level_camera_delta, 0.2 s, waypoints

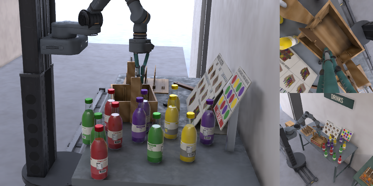R 13 512 1735, 1 99 -13, -100 0 -9, 7. Base. Camera 660, 1 31 95, 100 -3 0

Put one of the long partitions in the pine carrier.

R500512500500500500493
